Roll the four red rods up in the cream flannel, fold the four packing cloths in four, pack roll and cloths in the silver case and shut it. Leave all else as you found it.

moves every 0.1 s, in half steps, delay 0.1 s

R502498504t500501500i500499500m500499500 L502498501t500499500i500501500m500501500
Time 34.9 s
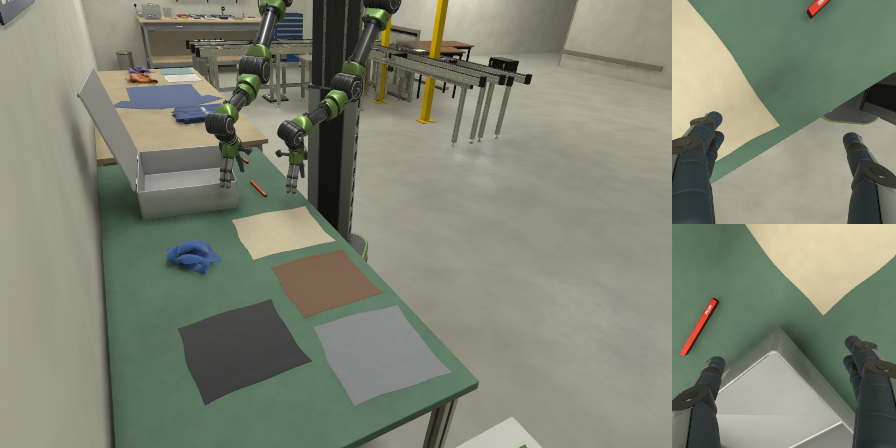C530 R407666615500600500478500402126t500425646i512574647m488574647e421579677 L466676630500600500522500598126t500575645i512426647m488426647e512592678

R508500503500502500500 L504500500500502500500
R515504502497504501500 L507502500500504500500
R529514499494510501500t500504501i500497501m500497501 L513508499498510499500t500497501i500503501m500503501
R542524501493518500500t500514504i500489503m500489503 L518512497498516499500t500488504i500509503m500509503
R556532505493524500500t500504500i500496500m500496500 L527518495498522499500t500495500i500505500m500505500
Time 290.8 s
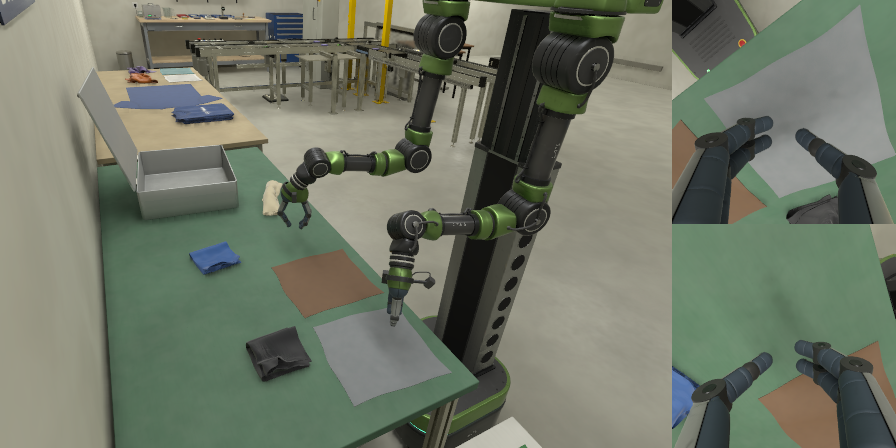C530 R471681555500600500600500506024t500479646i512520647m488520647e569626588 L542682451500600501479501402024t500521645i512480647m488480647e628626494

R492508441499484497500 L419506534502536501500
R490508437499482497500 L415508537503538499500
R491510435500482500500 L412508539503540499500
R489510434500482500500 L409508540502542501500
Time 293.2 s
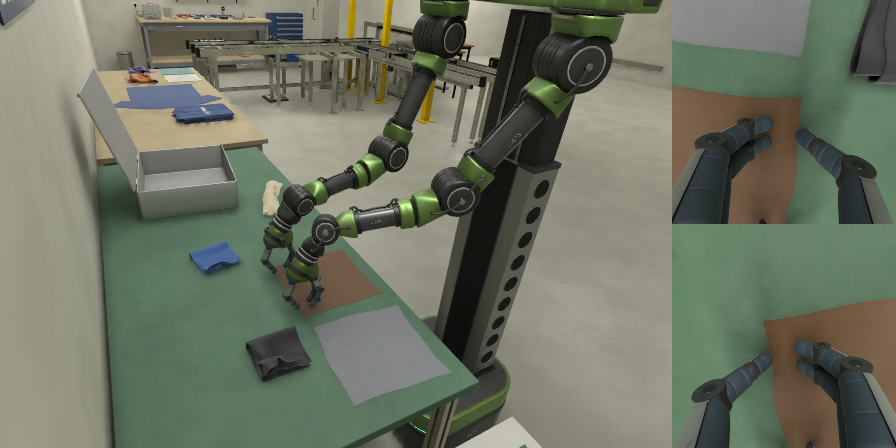C530 R464697514504600502589496545024t500479646i512520647m488520647e546618569 L485697475504600502412505453024t500521645i512480647m488480647e580611490

R502512501 L503512499
hold
hold
hold
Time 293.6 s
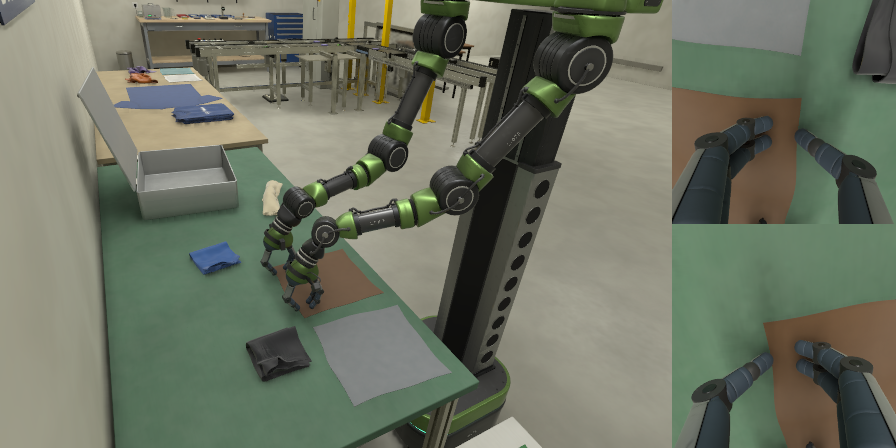C530 R464698514503600501589497545023t500480645i512520647m488520647e546618569 L485698475503600502412504453024t500520645i512480647m488480647e579611490

R506506502i500499500m500499500 L506506502i500501500m500501500
Rt500503499i500496499m500496499 Lt500497499i500504499m500504499
R508506503t500510497i500491497m500491497 L508506503t500490497i500509497m500509497
R510506504t500512496i500490497m500490497 L510506504t500488496i500510497m500510497
R508504505t500516494i500488496m500487496 L512504503t500485494i500513496m500513496
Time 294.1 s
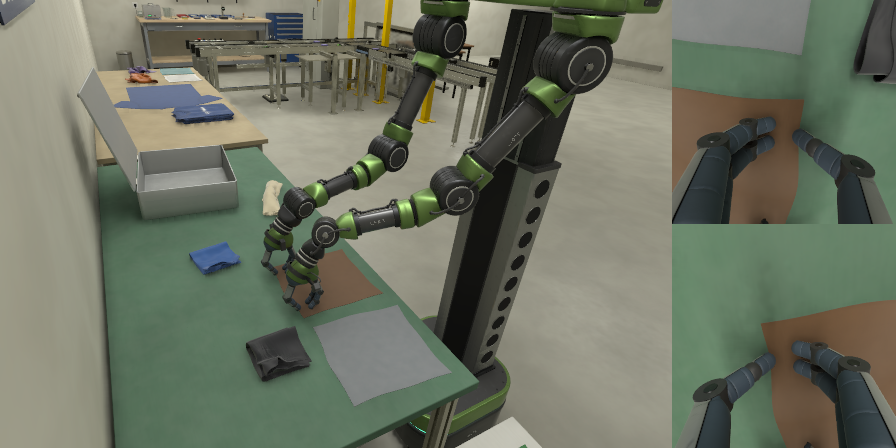C530 R464698514503600502589496545009t500487643i512513645m488514645e546618569 L485698475504600502412504453009t500513643i512486645m488486645e580611490

R508502505t500514494i500488496m500488496 L511502502t500486494i500513496m500513496
R508500505t500511495i500490496m500489496 L510502504t500489495
R510500504t500510496i500490497 L508500503t500490496i500509497m500509497
R508500503 L508500503i500510497
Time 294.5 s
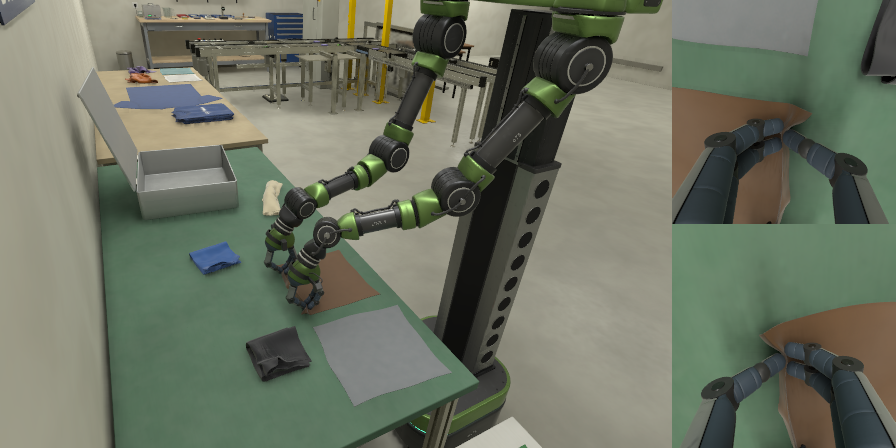C530 R465698515504600502589496545000t500493640i512509644m488509643e547618570 L486698476504600502412504453000t500507640i512491644m488492644e581612490

R508500503 L508500503m500509496
R507502504i500490496m500490497 L508502503t500489496m500510496
R507502504t500511495 L508502503i500510496
hold
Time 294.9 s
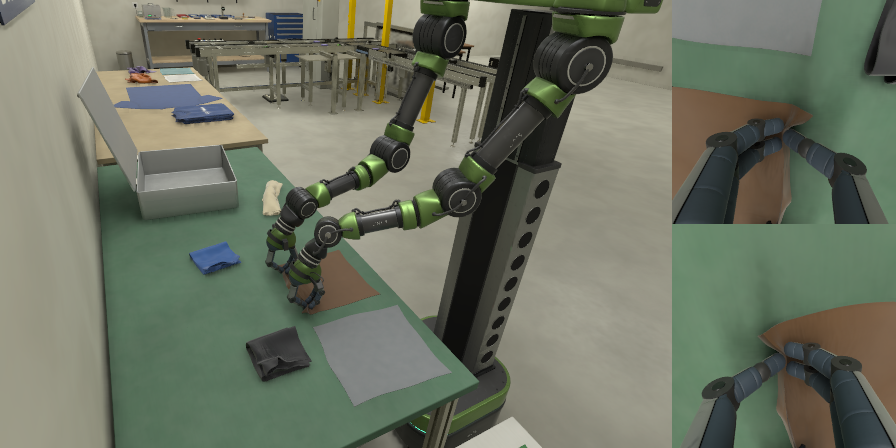C530 R466698515503600502589496545000t500493641i512509644m488509644e548619570 L487698476504600502412504453000t500507641i512491644m488492644e582612490

Ri500489496m500489496 Lt500488495i500511496m500511496
hold
Li500512495
Rt500512495 Lm500512495
Ri500489495 Lt500487494
hold
Rm500489495
Ri500488495
hold
R505500503 L507500500
R507496504 L509496501
R510490506 L512490503499500502500
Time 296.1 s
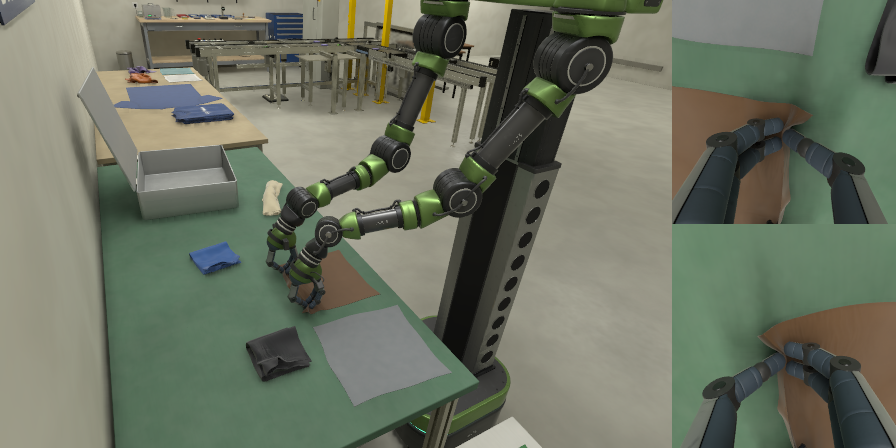C530 R466698515503600502589496545000t500493641i512509645m488508645e548619571 L487698476504600502412504453000t500507642i512491645m488492645e583613490

R515480507499500502500 L515482507i500513495
R518472509498500503500t500513494m500488495 L518472509498500503500
R520466510 L522466509498500503500
R523466512497500505500 L524464510498498506500
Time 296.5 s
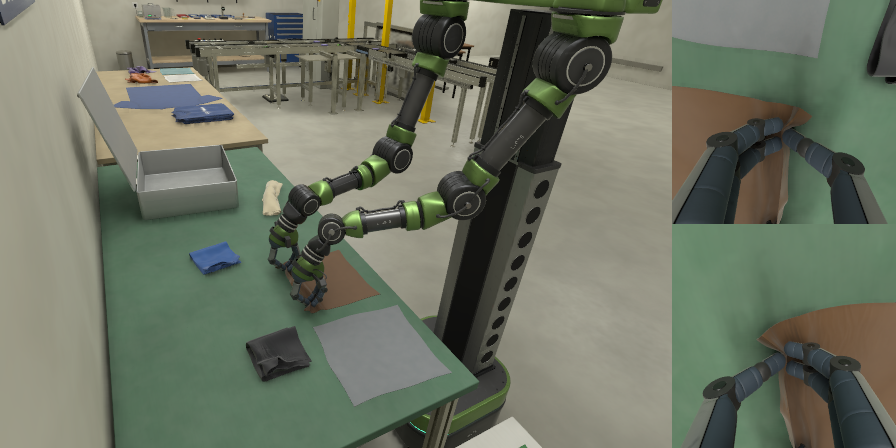C530 R468695516502600501589497545000t500493642i512509645m488509645e552621573 L489695477503600501412503453000t500507642i512491645m488492645e588616491

R526464512497500508500 L528466513497498508500
R531464515496500510500 L529464514495500508500
R534462517495500511500 L534462517494500510500
R537462521495500511500 L538462519494500510500
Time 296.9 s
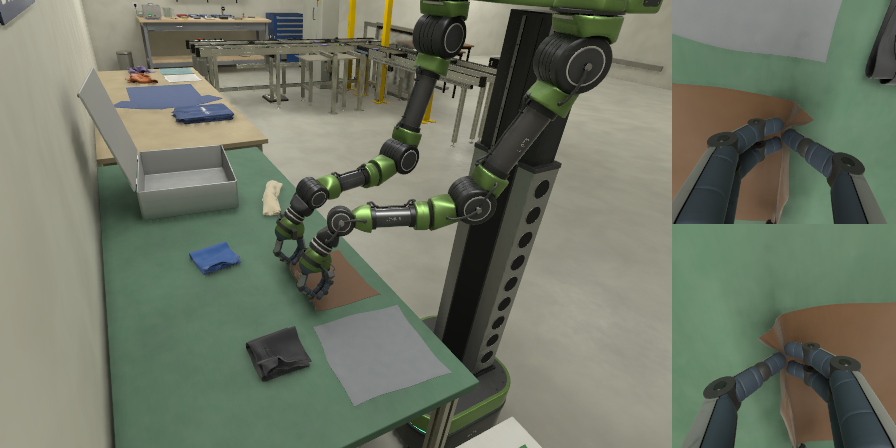C530 R472689518498600499589502545000t500493642i512509645m488509645e560623578 L494689479498600499412498452000t500507642i512491645m488492645e597620493

R538464522494500513500 L539464520494500513500
R539468520493500515500 L539468520493500515500
R539474520492500516500 L539474520492500516500
R539476520490500520500 L539478520490500520500m500512495
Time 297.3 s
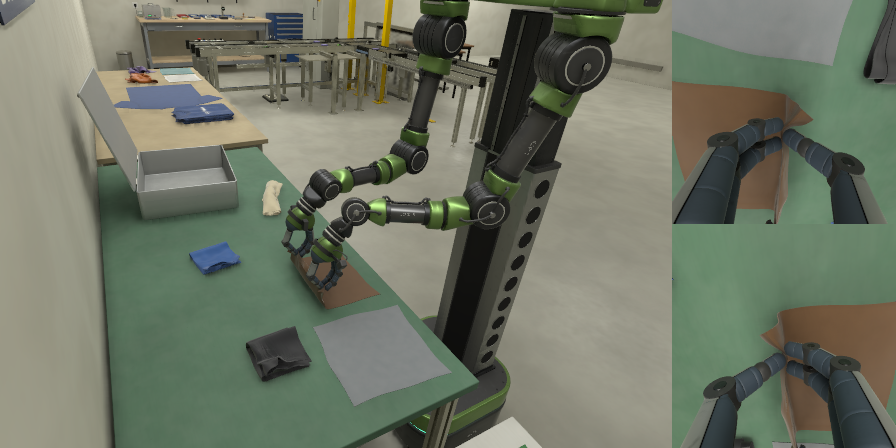C530 R478684522491599495589511544000t500493642i512509645m488508645e569626585 L500684482491599495413490452000t500507642i512491645m488492645e608623495

R541480521489500521500 L541480521489500521500
R543482522489500521500 L542484519489498521500
R543486522489500521500 L543486522489498521500
R541492521489500521500 L541492521487500520500
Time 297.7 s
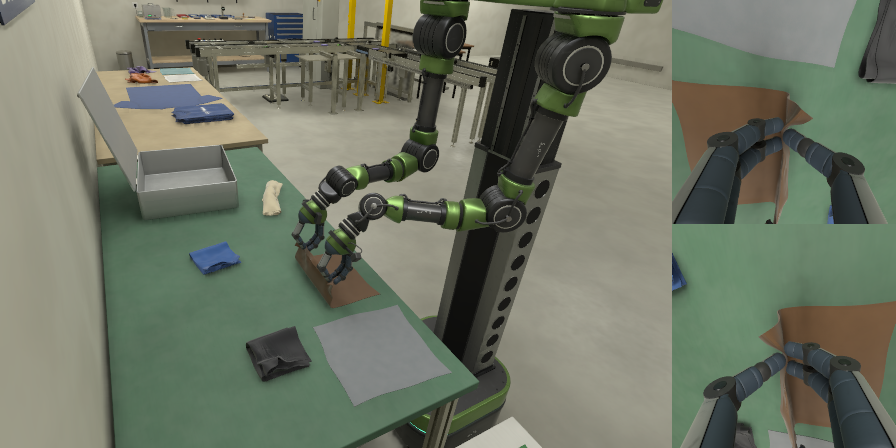C530 R484680525479597489587524543000t500493642i512509645m488508645e580626594 L506681486479597489415476453000t500508642i512491645m488493645e620625495

R541500521489500521500 L541498521487500520500
R541506521489500521500 L541504521489500521500t500486493
R543510522491500522500 L543510522489500521500
R542512524491500522500 L543514522489500521500i500513494
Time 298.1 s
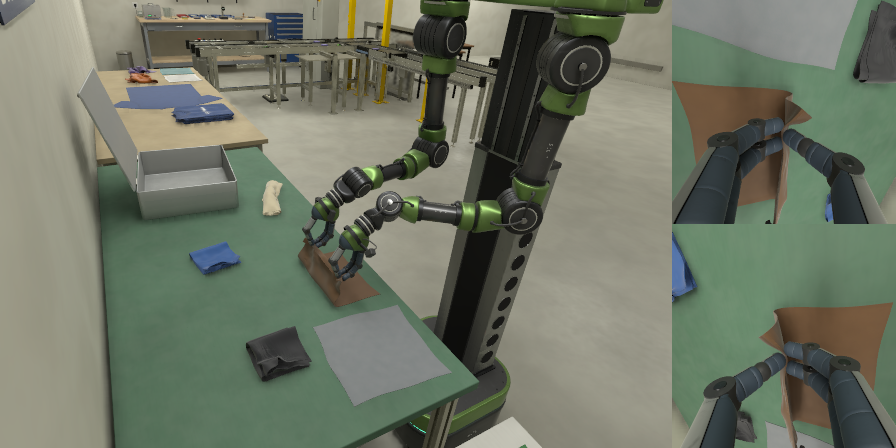C530 R491680528467593483583537541000t500493642i512509645m488508645e590625602 L512680489468593482419463455000t500508642i512491645m488493645e631626495

R543516522489500521500 L541516521489500521500
R541518521490500520500 L539518520490500520500
R539520520491500518500 L539520517491500518500
R538522519492500516500 L539522517490500515500
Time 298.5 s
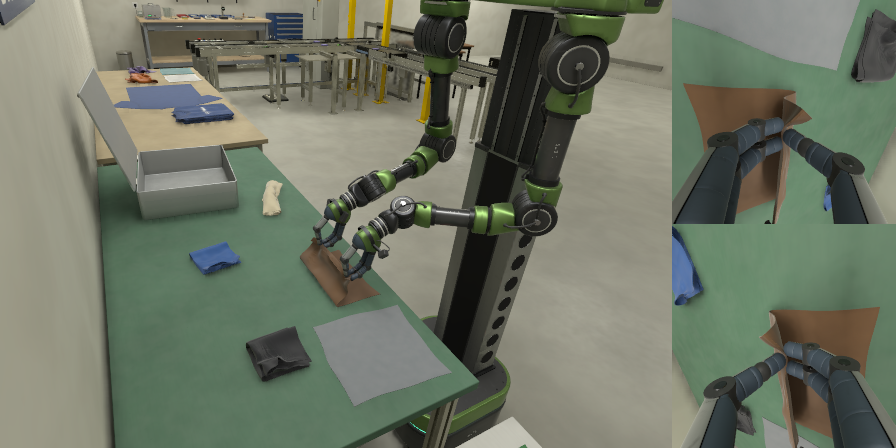C530 R497683532456587478578549539000t500493642i512508645m488508645e596622610 L518683493457587477424451458000t500508642i512491645m488493645e638626492

R538526519493500515500 L538526519491500514500
R536528518493498515500 L538528519491500514500
R535532520493498515500 L538532519493500515500
R536534518494500513500 L536536518494500513500
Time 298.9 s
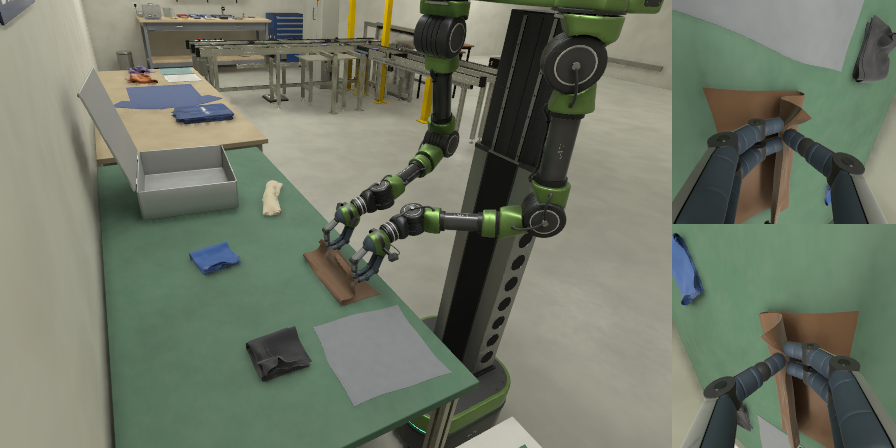C530 R503687535449582475574557537000t500493642i512508645m488508645e599620615 L524687496450582472428443460000t500508642i512491645m488493645e642625490

R534534517493500512500 L533534516494498513500
R528528513494500510500 L528530513495498508500
R521522511495500508500 L521524511496500507500
R513514506 L515516507
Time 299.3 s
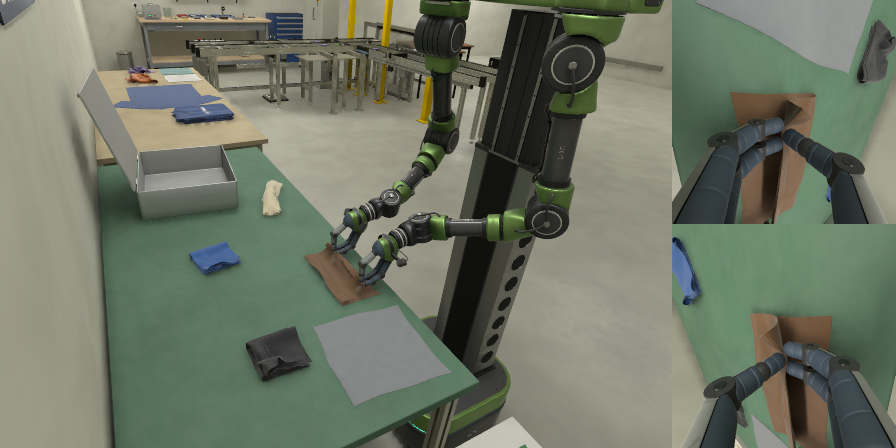C530 R508693538444578472570563535000t500493642i512508645m488508645e599619619 L529692498445578469432437462000t500508642i512491645m488493645e643625489

hold
Ri500488495
R502500501
hold
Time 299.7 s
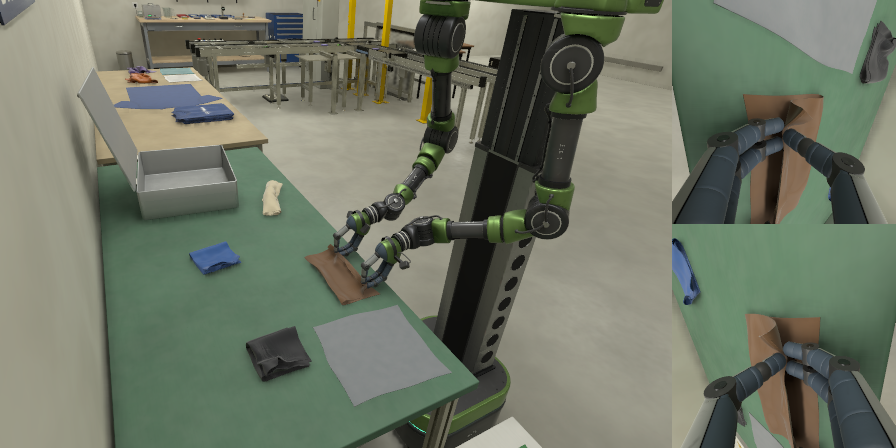C530 R509694538443577471569564534000t500493642i512508645m488508645e599619619 L530694499444577469433436463000t500508642i512491645m488493645e643625488

hold
R500498500 L500498500
R498496499t500507497i500493497m500493497 L498496499t500492497i500508497m500506497
R497492498501500498500t500497501i500502500m500502500 L497494498501500498500t500502501i500499500m500497500
R495490497502500497500t500490503i500508501m500508501 L496492495502500497500t500509503i500493502m500491502
R495490497503498495500t500488504i500510502m500509502 L496492495503500495500t500511503i500491501m500490501
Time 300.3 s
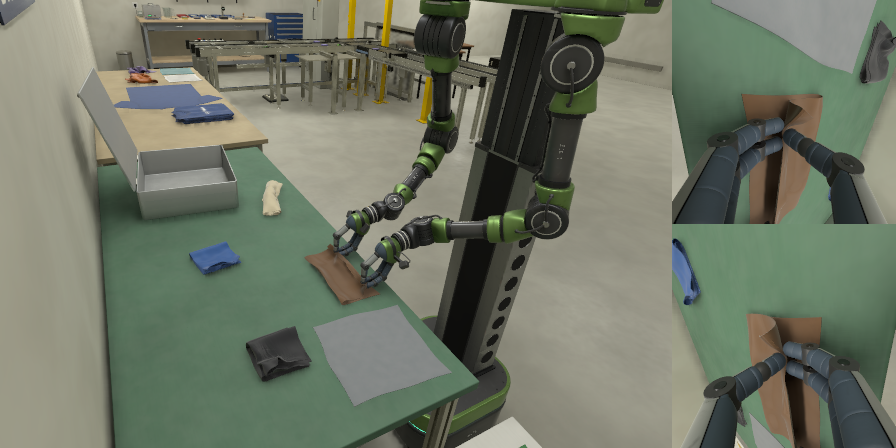C530 R508693538443577472569564534002t500491643i512510645m488510645e599619619 L530693499445577469432437462002t500510643i512490645m488490645e643625489

R497494498504498493500 L499492497503500495500i500492501m500492501
R502496501504500490500i500504501 L502496501504500493500i500496501m500496501
R505498503505500489500t500499500m500501500 L505498503506500490500t500501500i500499500
R509500508507502485500 L510500504509500486500
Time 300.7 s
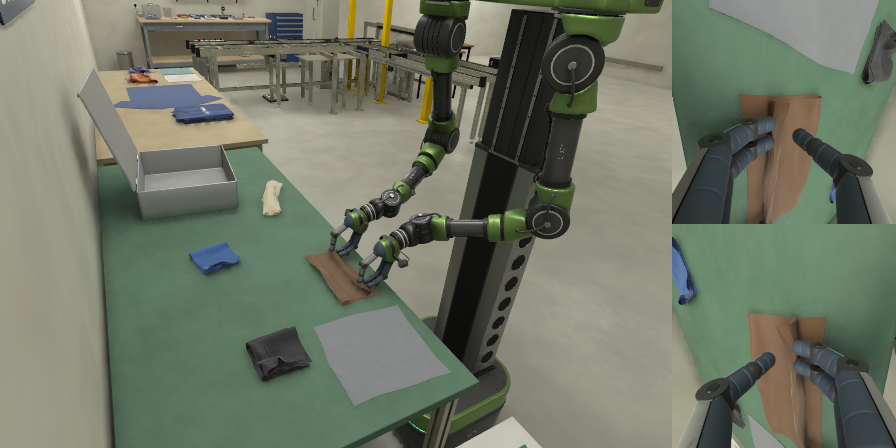C530 R508693538447581473572559536018t500482646i512517647m488517647e600619618 L530693498448580471430440461019t500518645i512483647m488482647e643625489

R514500509508500484500 L516500505509500482500
R515500510510500480500 L517500506510500480500m500501500
R517500511511500479500 L519500507511500479500
R517500511511500479500 L519500507513500480500
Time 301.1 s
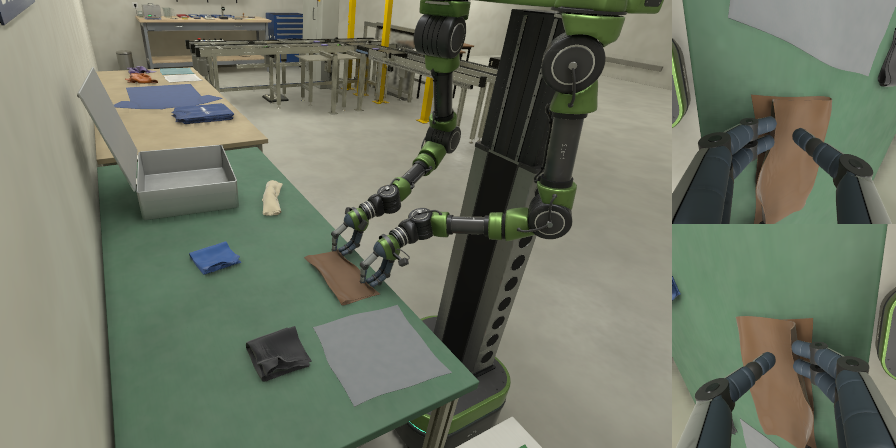C530 R510693540456587478578549539018t500482645i512517647m488517647e601619618 L532693499457587476424451457018t500518645i512483646m488483647e645625489

R517502511511500479500 L519502507513500480500
R519502512511500479500 L519502507513500480500
R519502512509500478500 L519502507511500479500
R519504512509500478500 L522502507511500479500
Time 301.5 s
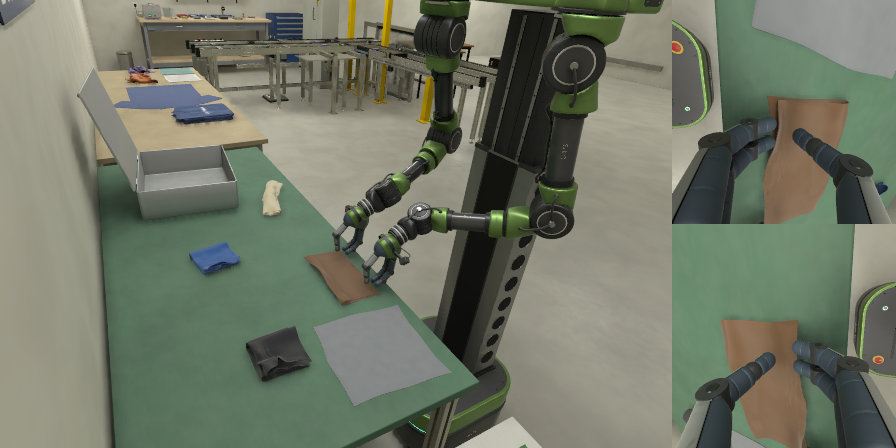C530 R513694542467593484583537541018t500482645i512517647m488517647e602619618 L536694501468593482419463454018t500518645i512483646m488483647e645625489

R519504512511498479500 L522502509511500479500
R519504512510498480500 L524504508510500480500
R519502512510498480500 L521504508510500480500
R515502510509500482500 L516504505511500483500
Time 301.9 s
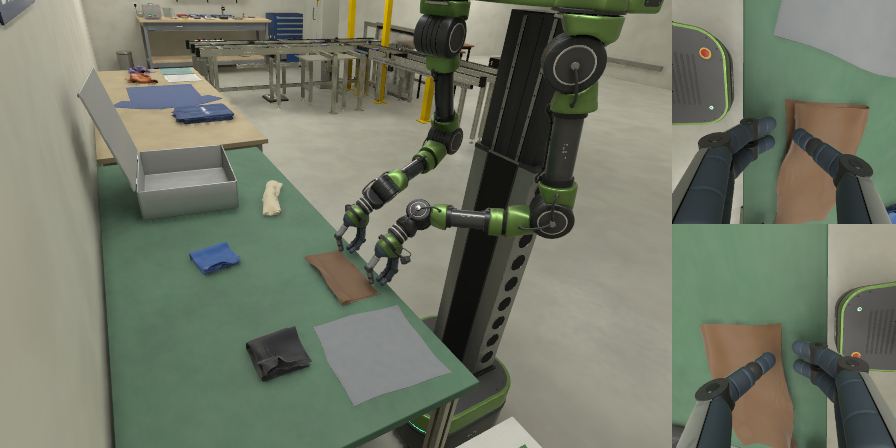C530 R517694544478597489587524543018t500482645i512517647m488517647e602619616 L540694502479597488415476452018t500518645i512483646m488483647e645625489

R512502507509500482500 L512502503511500483500
R507500504509502482500 L508498498511500483500
R505494503508504484500t500499500 L505492496508498484500t500501500i500499500m500499500
R503486499508508484500 L502486494507496485500
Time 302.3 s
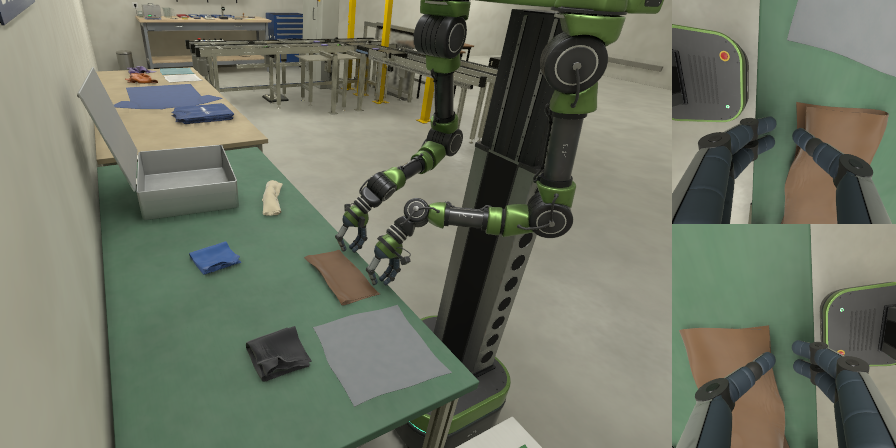C530 R518695545488599494589513544018t500482645i512517647m488517647e601620614 L541694502489599494414487451018t500518645i512483646m488483647e644625491

R501480498507510485500i500501500m500501500 L503480492507496485500
R501476498506514487500 L505478489507496488500
R501474498504516490500t500499500m500502500 L506474487506496490500t500501500i500499500m500499500
R502474494503520492500i500501500m500501500 L508474476504494493500
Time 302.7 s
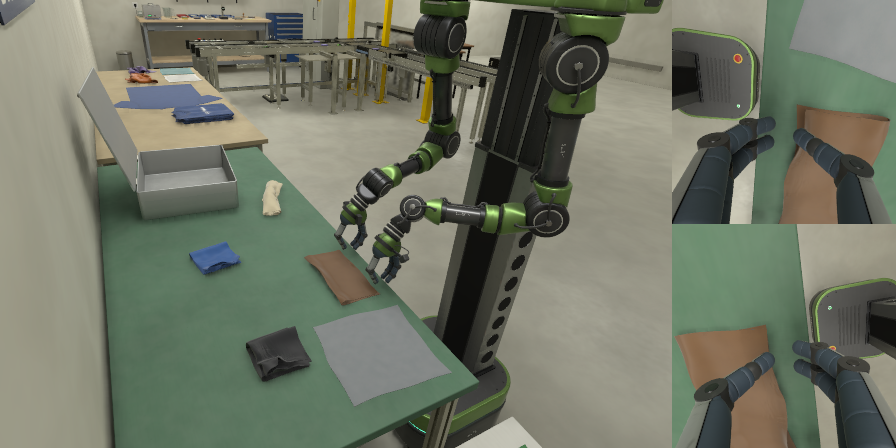C530 R518691545495600498593505537019t500481645i512518647m488518647e599621612 L542691501496600498414495449020t500519645i512482646m488482647e643625492

R499474490500524496500t500498500i500502500m500502500 L508474465502494497500m500499500
R498474485502528497500 L512474444502492497500
R497472479501534498500t500498500i500502500m500502500 L515472424501492498500t500501500i500499500m500499500
R494470472501538498500 L515470408501492498500
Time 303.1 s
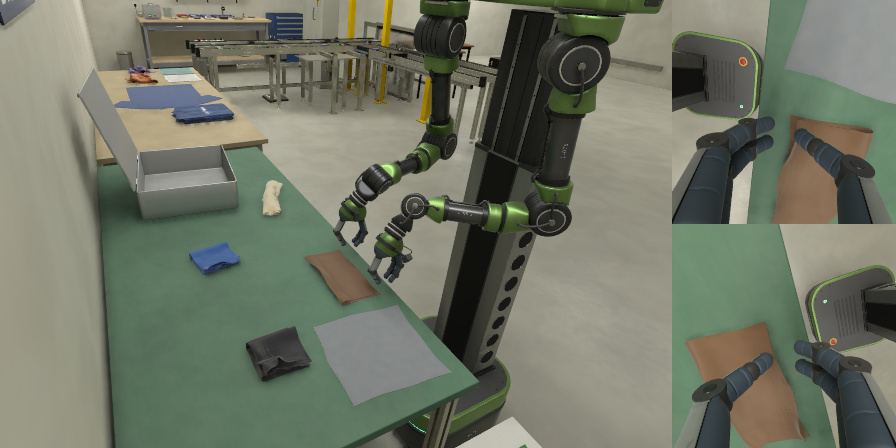C530 R518687543498600499597502523023t500479645i512520647m488520647e595623610 L543687493498600499416498445021t500520645i512481646m488481647e645625493

R493470470499542497500t500498500i500502500m500502500 L517470397501492498500t500501500i500499500m500499500
R491470469499542497500 L517470390501490498500i500499500
R493472470499542497500t500498500i500502500m500502500 L517472390499490497500t500501500i500499500m500499500
R494474472501538498500 L516476399498492499500
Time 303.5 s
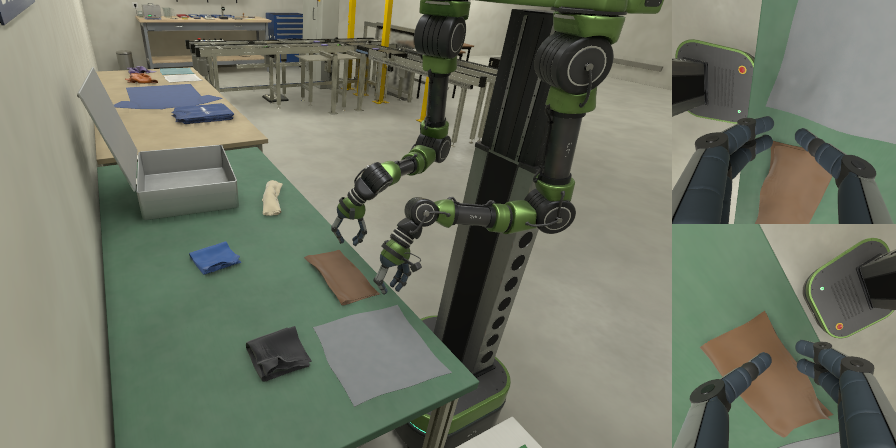C530 R517682538499600499600501499027t500477645i512521647m488522647e589624605 L546682475499600501419500441023t500521645i512480646m488480647e646625497

R494478475501534498500 L514478410498494499500
R497484482501526498500 L511484429500494500500
R499488487501518498500 L509488449
R500492493500510500500 L506492471
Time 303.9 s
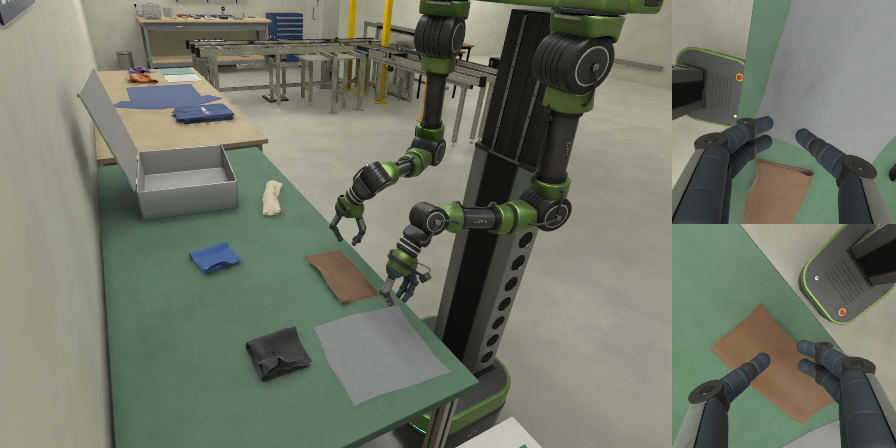C530 R516679534500600500598500482029t500476645i512522647m488522647e584625601 L548679462500600501421500438024t500521645i512480646m488480647e644625499

hold
hold
hold
hold
hold
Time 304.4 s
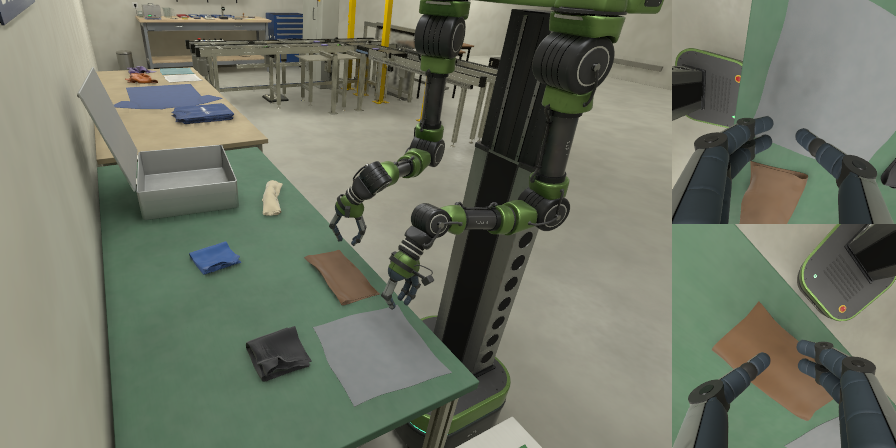C530 R516679534500600500598500480029t500476645i512522647m488522647e584625600 L548679460500600501422500438024t500521645i512480646m488480647e644625499

hold
hold
R502500504
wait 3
R502500497500502500500i500501500 L500498496
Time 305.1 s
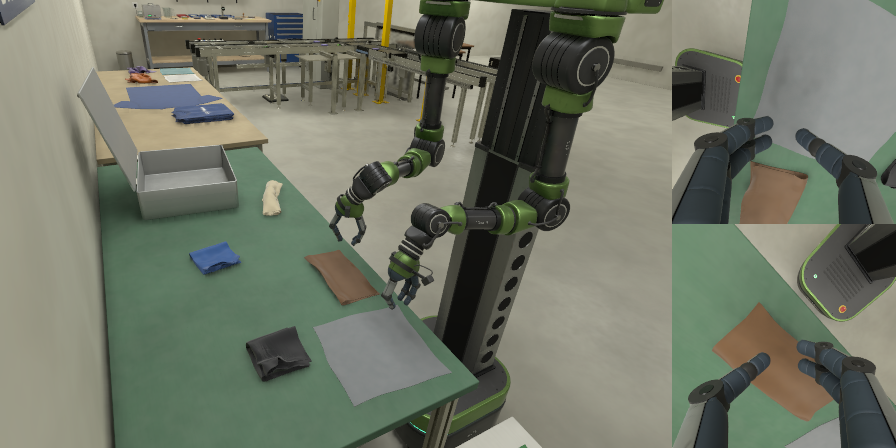C530 R516679534500600500598500480029t500476645i512522647m488522647e584625600 L548679460500600501422500438024t500521645i512480646m488480647e644625499

R504500490500506500500 L501500491500498500500
R506502483500510500500 L501500479500494500500
R507502474500516500500 L502500471500492500500
R508504465500520500500 L502498459498490499500
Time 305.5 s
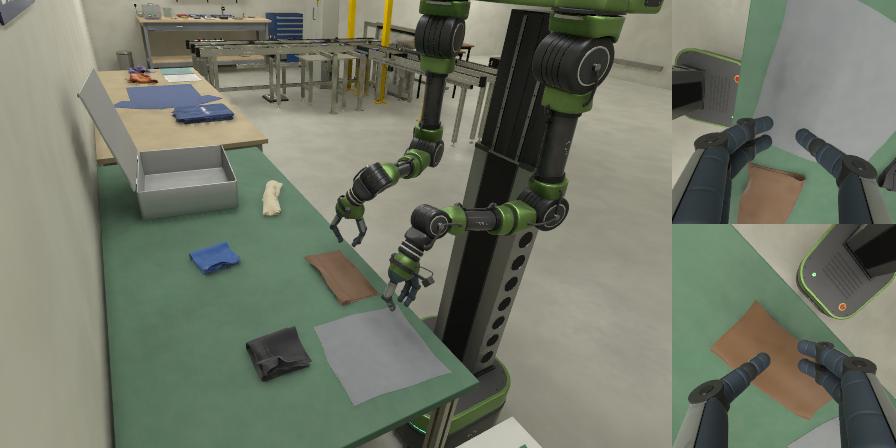C530 R516679532500600500597500475029t500476645i512523647m488522647e582626598 L548679458500600501423500436024t500521645i512480646m488480647e643625499

R511506457502526501500 L502498452498488499500
R511508448501530503500 L501498442500486500500
R513508442501532503500t500499500m500501500 L502498437500484500500
R514510436499536502500 L502498430500484500500
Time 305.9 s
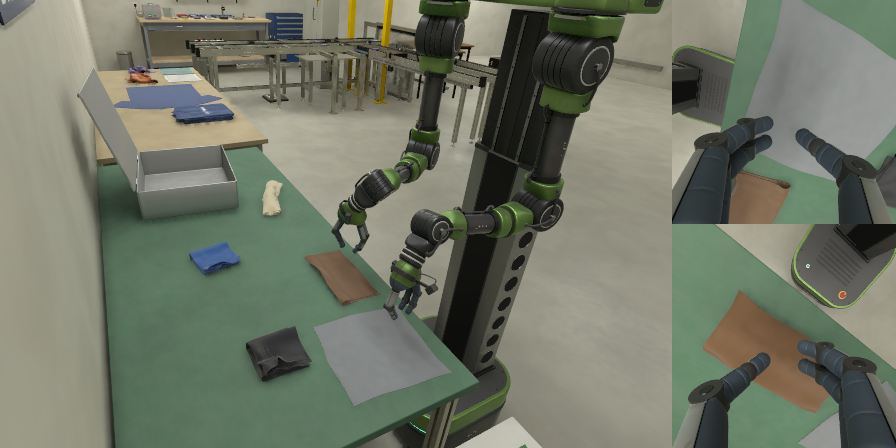C530 R518681524499600500592501460029t500476645i512523647m488523647e577626591 L548679449500600501428500430024t500521645i512480646m488480647e639626499

R516510434500538500500 L501498427500484500500
R517512432500540500500 L502500426500482500500
R516512430502540501500 L501498427497482501500
R516514430502540501500 L503498428497482501500
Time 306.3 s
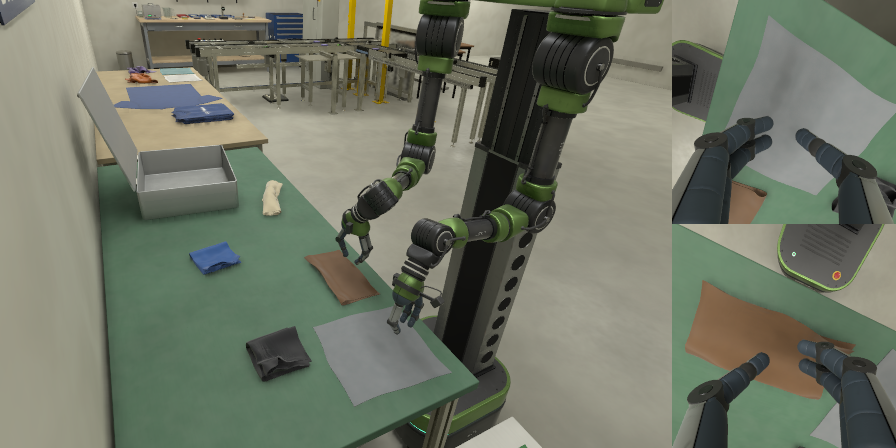C530 R520683512498600501580502441030t500475645i512523647m488523647e572625579 L548679436500600501436501424024t500521645i512480646m488480647e633626496

R516514430502540501500 L502498430497484501500
R516514434500538500500 L503498436500484500500
R513516438500536500500 L501498442500486500500
R513516442500534500500 L500498451500488500500
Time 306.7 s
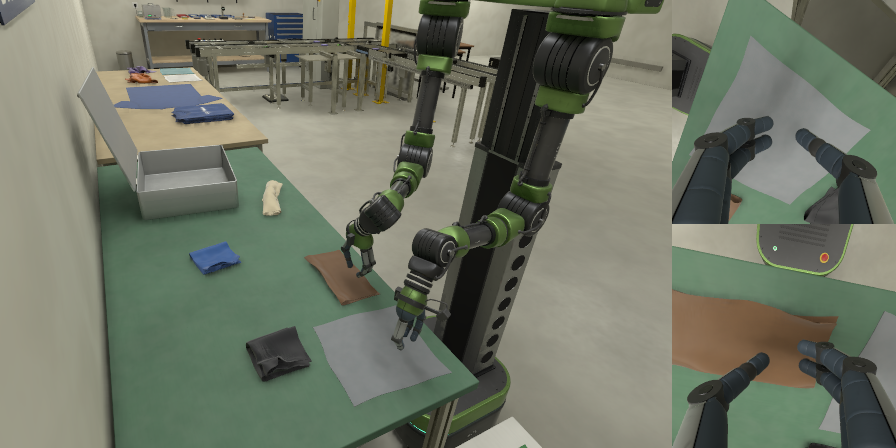C530 R523686501498600502565503424030t500475645i512523647m488523647e567622566 L549679425500600501443500418024t500521645i512480646m488480647e627626492

R511516448502530501500 L502498459498490499500
R512516455500526500500 L500498469498492499500
R509516463500522500500 L501498479
R507516474500516500500
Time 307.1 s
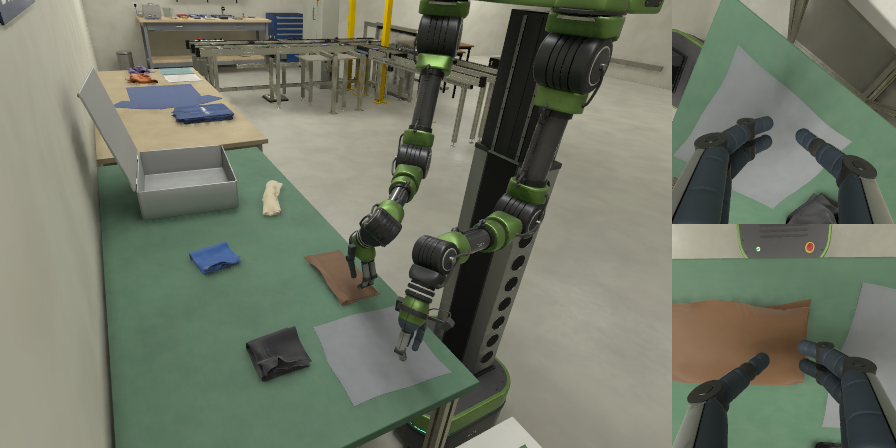C530 R524689492498600503552504415030t500475645i512523647m488523647e564618555 L549679419500600500447500415024t500521645i512480646m488480647e624626489

R506516483500512500500
R503518492 L502498501
R501520498
R500524500
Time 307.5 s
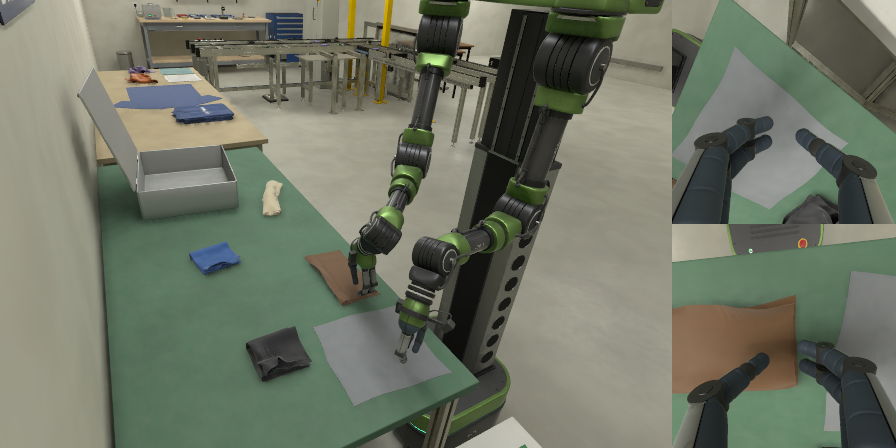C530 R525692490498600504548504412030t500475645i512523647m488523647e563616551 L549679418500600500447500415024t500521645i512480646m488480647e624626489

R502526501
R501528503
R501526503
R501522503
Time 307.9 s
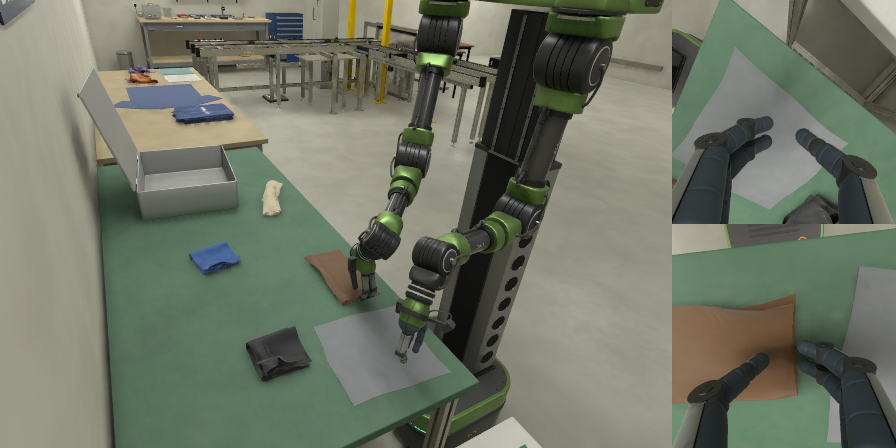C530 R525697490498600503548504412030t500475645i512523647m488523647e563615550 L549679418500600500447500415024t500521645i512480646m488480647e624626489

R501516503
Ri500501500m500501500
hold
hold
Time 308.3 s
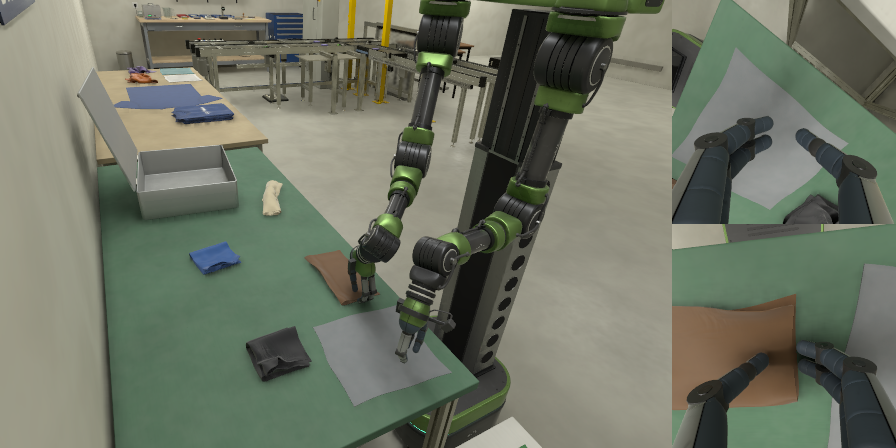C530 R525698489498600503548503412030t500475645i512522646m488523646e562615549 L549679418500600500447500415024t500521645i512480646m488480647e624626489

Ri500503501m500502501
hold
Rm500503501
Rt500502499i500500501m500500501
R498506506t500507498i500495499m500496499
Rt500512496i500491498m500491498
R498506511t500518494i500486496m500486496
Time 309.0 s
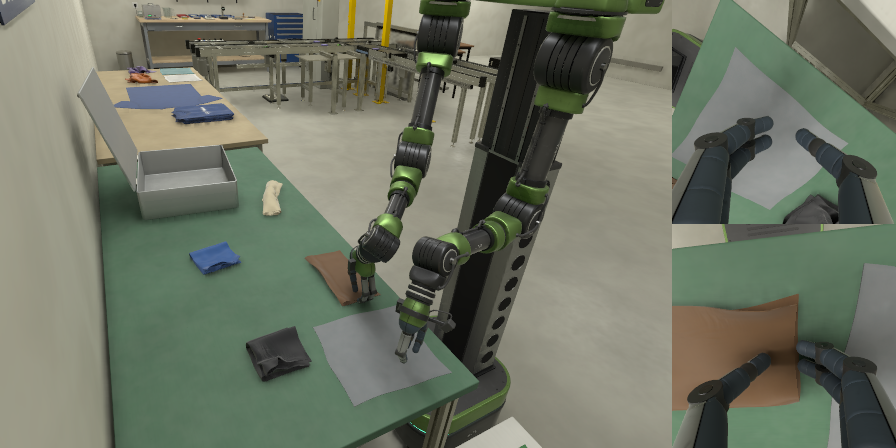C530 R525698489499600503548503412021t500481644i512519645m488520645e562615549 L549679418500600500447500415024t500521645i512480646m488480647e624626489

R498504511t500515494i500487496m500487496
R498502511t500513495i500488496m500488496
R499502509t500509497i500491498m500491498
R499500509t500506499
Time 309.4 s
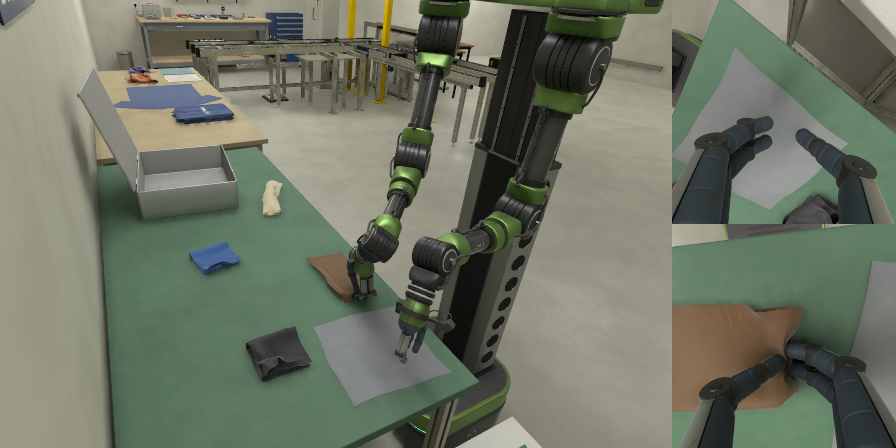C530 R524699491498600503548504412000t500494639i512509643m488509643e562615550 L549679418500600500447500415024t500521645i512480646m488480647e624626489

R499500509t500506498i500492498m500493498
Rt500506499
R497502508t500508497i500491497m500491497
R496502510
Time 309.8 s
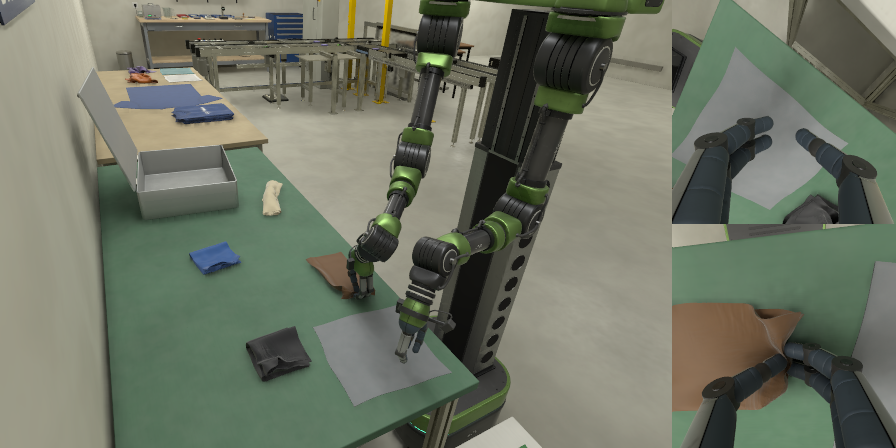C530 R524698491498600503548504412000t500495640i512509644m488509643e562615551 L549679418500600500447500415024t500521645i512480646m488480647e624626489

R498502511t500509496i500490496m500490496
R498502511m500490496
R498502511i500490496
R498502511
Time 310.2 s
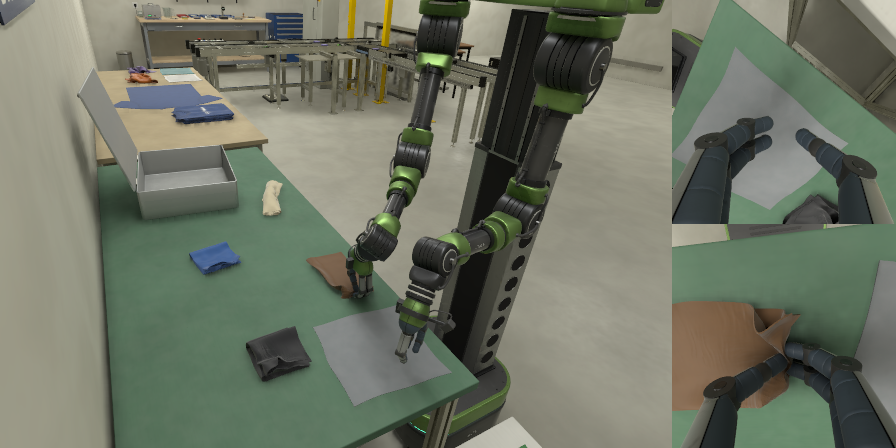C530 R524698492498600503548504412000t500495640i512508644m488508644e562616552 L549679418500600500447500415024t500521645i512480646m488480647e624626489

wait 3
Rm500490496
hold
hold
R498498506
R496494510498500499500
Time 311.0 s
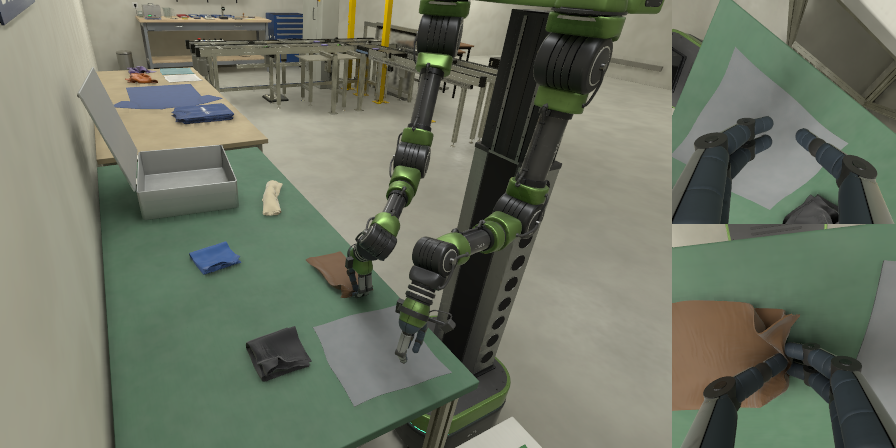C530 R523698493498600503548504412000t500495640i512508644m488508644e562616552 L549679418500600500447500415024t500521645i512480646m488480647e624626489

R494484513i500489496
R494476517497500498500m500490496
R493470519497500498500t500510496
R491468522494500498500m500490496
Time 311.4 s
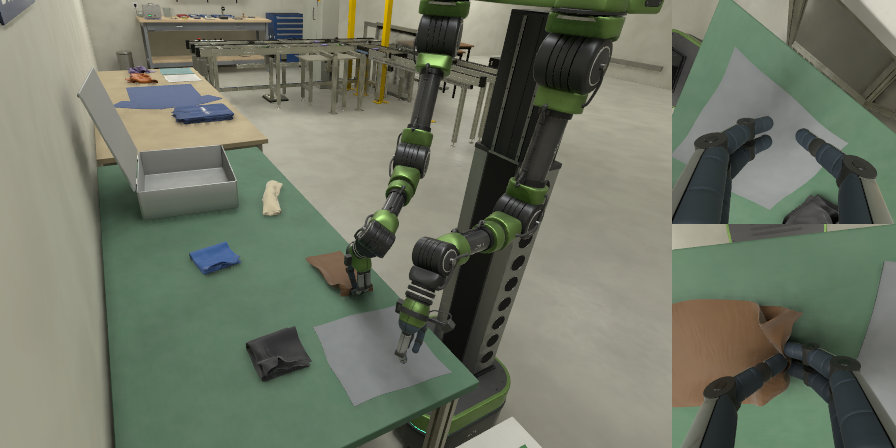C530 R522696494499600502548502412000t500494640i512508645m488508644e563618556 L549679418500600500447500415024t500521645i512480646m488480647e624626489

R490466524492500497500i500489495
R487464528490500496500t500511495m500489495
R485462531490500494500i500488495
R483462534488500493500
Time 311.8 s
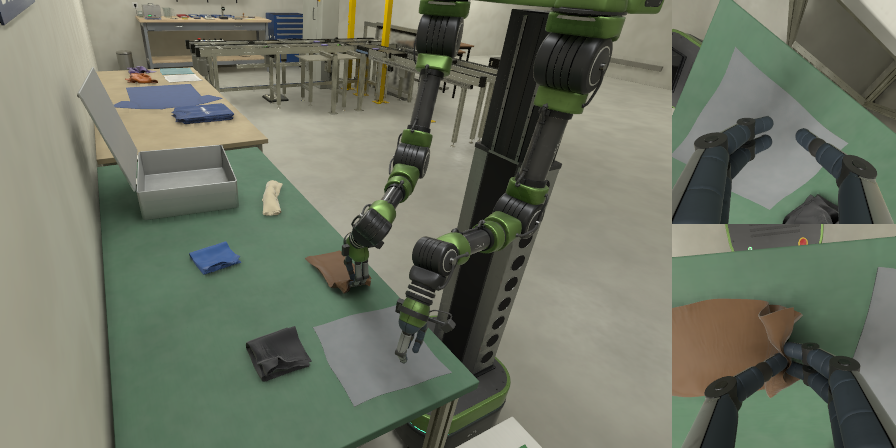C530 R520690498501600498548497412000t500495641i512508645m488508644e564621562 L549679418500600500447500415024t500521645i512480646m488480647e624626489

R481464538485500493500m500488495
R480466539484500492500
R482470540480500490500
R482474540479500489500
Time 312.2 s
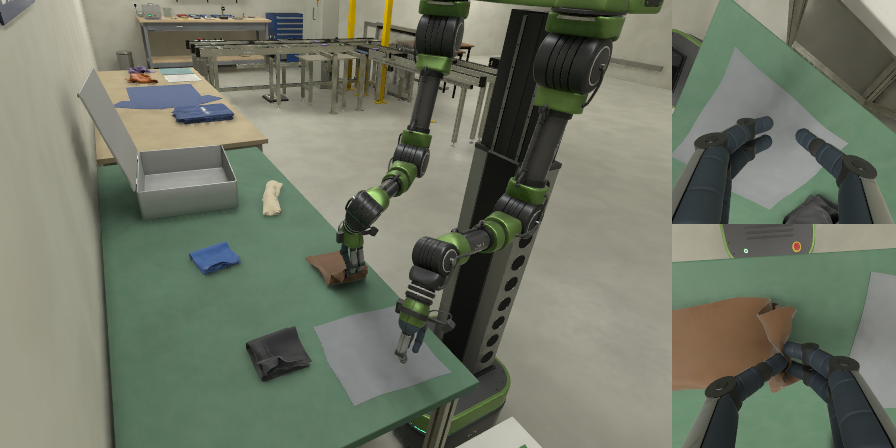C530 R517684504506599489547488413000t500495641i512508645m488508645e565623571 L549679418500600500447500415024t500521645i512480646m488480647e624626489

R480478539477500488500t500512495
R480482539477500488500
R479486541475500487500t500512494i500487494
R479490541475500487500m500487494
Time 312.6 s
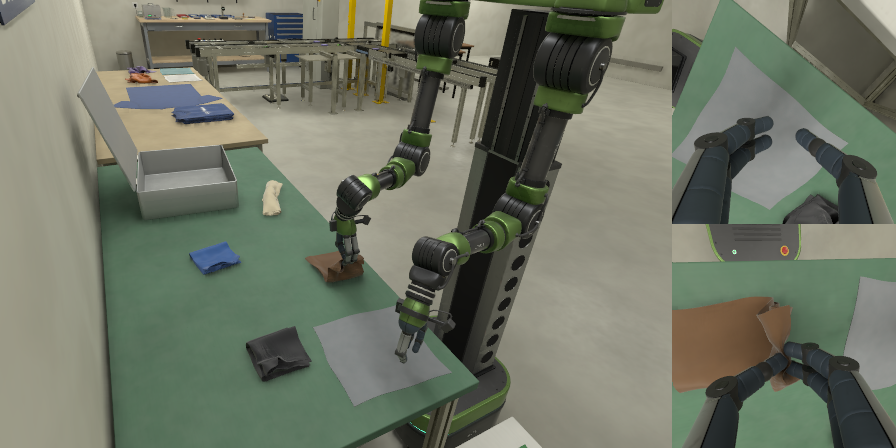C530 R514681510513596476546473415000t500495642i512508645m488508645e567625578 L549679418500600500447500415024t500521645i512480646m488480647e624626489

R479496541475500487500t500512494
R481500542475500487500
R481506542474500488500
R481510542474500488500
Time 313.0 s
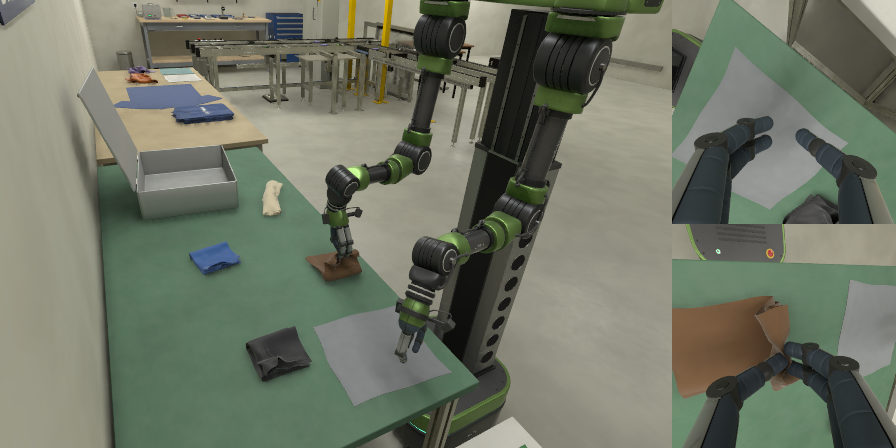C530 R510680516521590463543457420000t500495642i512508645m488508645e569625583 L549679418500600500447500415024t500521645i512480646m488480647e624626489

R480516539476500490500
R480516539477500488500
R481520538479502489500
R481520538480502490500
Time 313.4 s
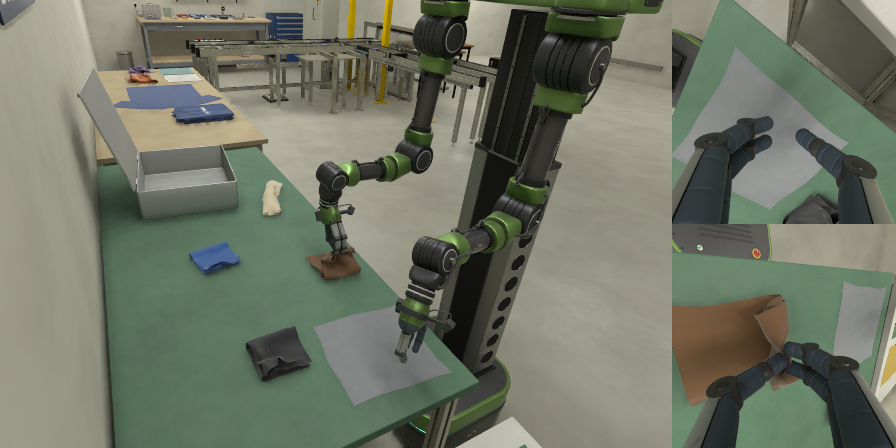C530 R507683522527583451540444428000t500495642i512508645m488508645e570626586 L549679418500600500447500415024t500521645i512480646m488480647e624626489

R482522536482500491500
R482524536484500492500
R483530534484500492500
R483534534484500492500
